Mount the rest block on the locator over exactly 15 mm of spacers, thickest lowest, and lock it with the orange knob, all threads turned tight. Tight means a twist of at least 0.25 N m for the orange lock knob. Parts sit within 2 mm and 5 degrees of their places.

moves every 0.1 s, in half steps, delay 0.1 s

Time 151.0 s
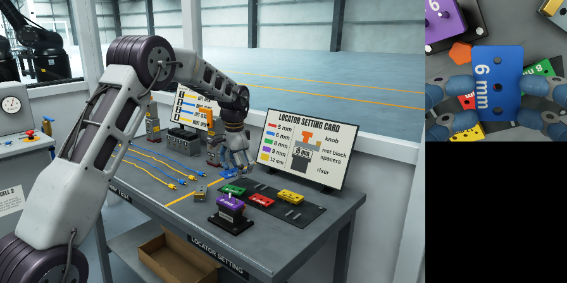C520 R515618492503600503460498592039t519474632i518529631m482528631r482474631e463520418

R489498429499594504500
R489498429499594504500
R487500432498588503500
R489500439498580503500
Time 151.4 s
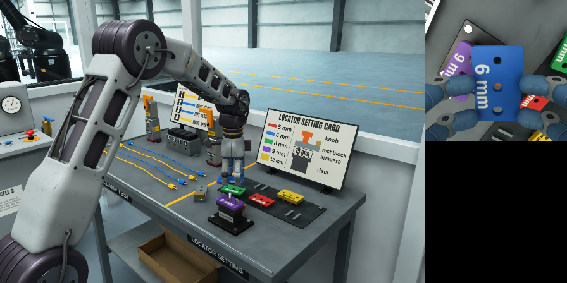C520 R513618478501600502519498598039t519474632i518529631m482528631r482474631e460512409

R492504453499562502500
R496508468499542502500
R498510482497522500500
R499506494t499515492i500480491
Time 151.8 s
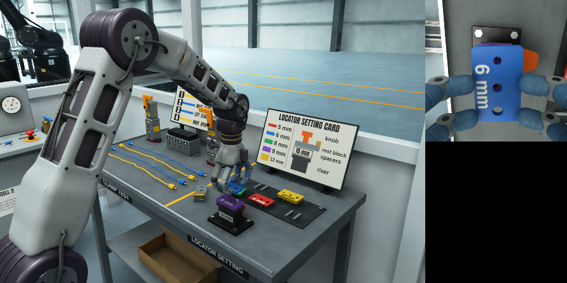C520 R511619466500600501567500574039t519474632i518529631m482528631r482474631e458509403

R498502499500502500500
hold
hold
R502504501
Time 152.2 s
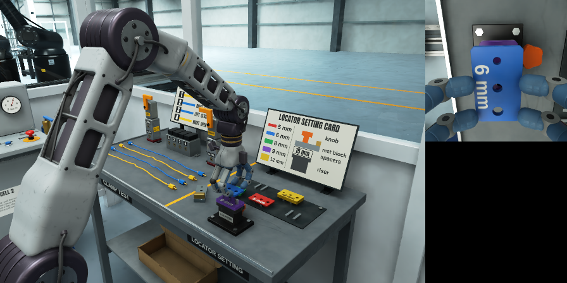C520 R510619465500600500571500571039t518474632i518529631m482529631r482474631e458509403

R502508501502502501500
R502514501
R500518500
R500524500
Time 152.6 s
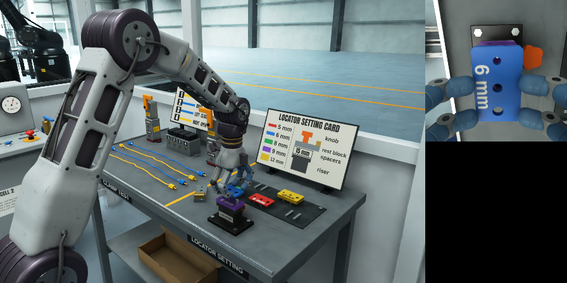C520 R511621465499600501571500570039t518474632i518529631m482529631r482474631e459509403

R500526500
R500524500
R500520500
R500518500
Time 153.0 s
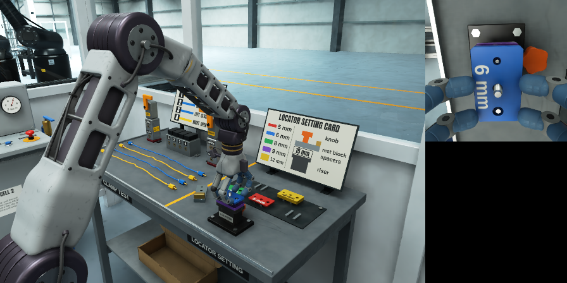C520 R511626465499600501571500570039t518474632i518529631m482529631r482474631e460511405

R500512500
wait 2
Rt500512494i500485494m500485494r500512496
Rt500504498i500494498m500494498r500504498
Rt500499500i500501500m500500501r500499500
Rm500501500
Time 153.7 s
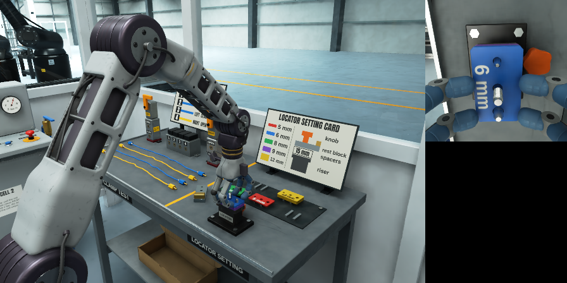C520 R511628465499600501571500570039t518474632i518529631m482529631r482474631e461511406

Rt500499500i500502500r500499500
Rt500498500i500502500m500502500r500498500
Rt500496500i500504500m500504500r500496500
Rt500494502i500506504m500506504r500492503
Ri500504503m500504503
Rr500496502
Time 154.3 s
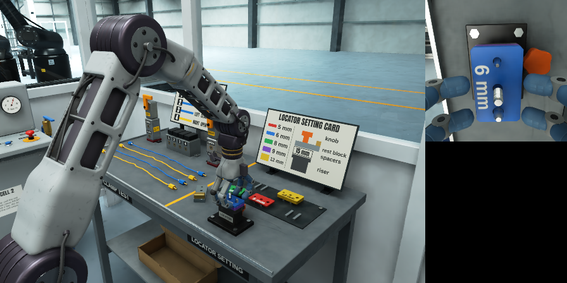C520 R511629465499600501571500570050t518468633i518534633m482534634r482468633e461511406

Ri500499500
R499494502t501499500
R498486503500502500500
R490472515500508500500
R483464532500516500500t500501499i500499498m500498498r500501499
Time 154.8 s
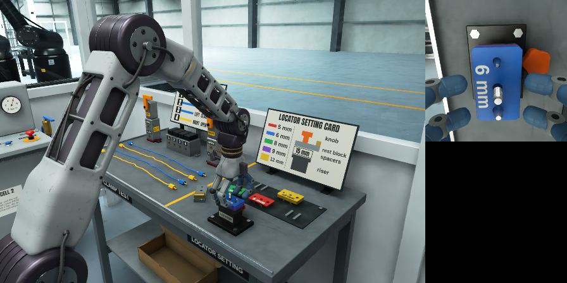C520 R511627466499600501571500570052t519466634i518535634m482535634r482466634e461511406

R469470554500528500500t500502499i500496499m500496499r500504499
R459484572500540500500t500501499i500499499m500499499r500501499
R444508593500550500500i500500499m500500499
R438530606500558500500
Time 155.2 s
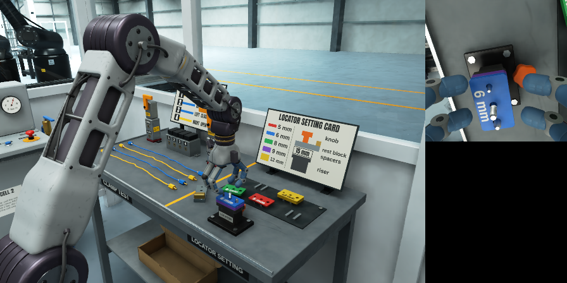C520 R505621476500600501584500555049t519467633i518532633m482532633r482468633e457511409

R435552610500560500500
R437562607500558500500
R444562593500550500500
R457552575500540500500
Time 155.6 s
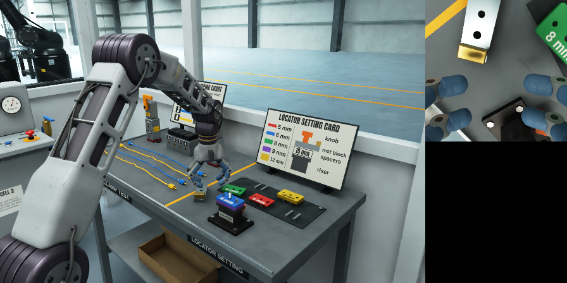C520 R492631498500600500599500516050t519467632i518533632m482533632r482467632e455521425

R472536551503528500500
R481524531503518500500
R491510513
R497504505500502500500
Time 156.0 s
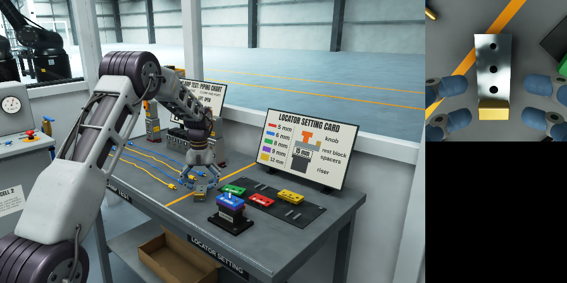C520 R485639510500600500600500494050t519467632i518533632m482533632r482467632e453529435

hold
hold
R501506498
R503514500
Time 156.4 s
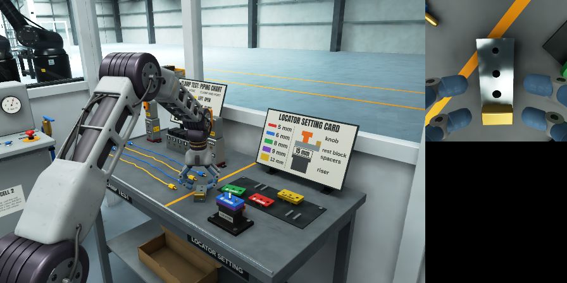C520 R484639511500600500600500493050t519467632i518533632m482533632r482467632e453530435

R503524500
R500530500
R500532500
R500528500
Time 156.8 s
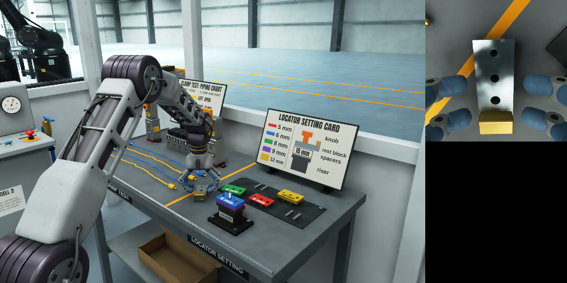C520 R485644511500600500600500493050t519467632i518533632m482533632r482467632e454532437

R500520500
R500514500
hold
hold
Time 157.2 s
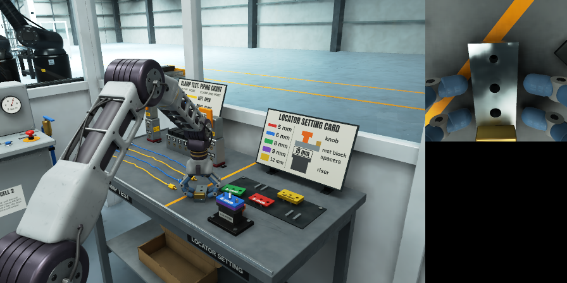C520 R485648511500600500600500493050t519467632i518533632m482533632r482467632e454534438

Rt500501498i500498498m500499498r500501498
Rt500505498i500495498m500495498r500505498
Rt500508499i500492499m500492499r500508499
Rt500510500i500490500m500490500r500510500
Rt500504500i500495500m500495500r500505500
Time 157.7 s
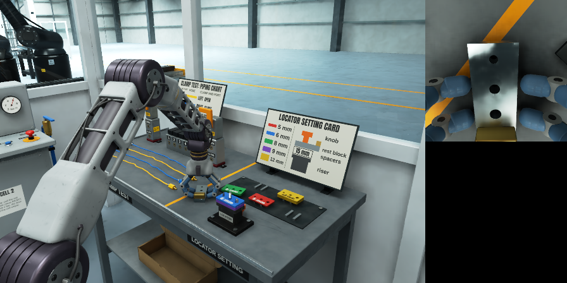C520 R485649511500600500600500493041t519472631i518528630m482529631r482471631e454534438

Ri500498499m500498499r500503499
Rt500506497i500492496m500491496r500509496
Rt500510495i500486493m500485493r500515492
Rt500511495i500484493m500484493r500517492
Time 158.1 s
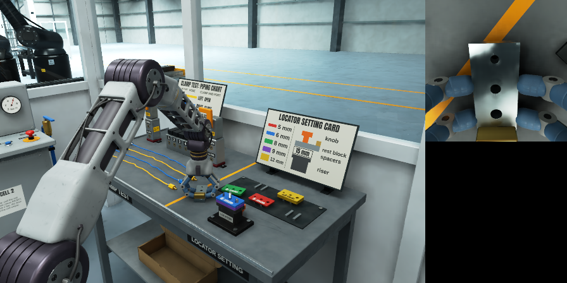C520 R485649511500600500600500493035t519474631i518526630m482526631r482474631e454534438

Rr500516493
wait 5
R500498500
hold
hold
R501492498
R502484497
R505470489500496500500
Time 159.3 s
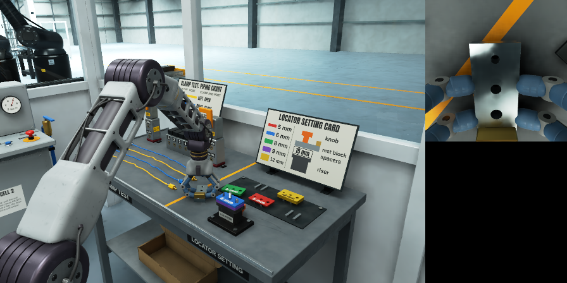C520 R485648511500600500600500493034t519475631i518525630m482525630r482475630e454534438

R513458478500488500500
R526438460500478500500
R536426442500468500500
R545416426500460500500
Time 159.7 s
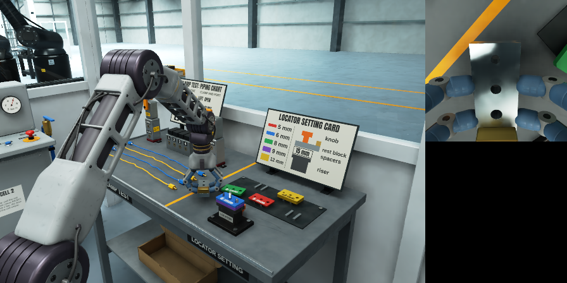C520 R489638504500600500600500504034t519475631i518525630m482525630r482475630e455528433

R550416415499454502500
R553422410499452502500
R553434410498452499500
R552450412498452499500
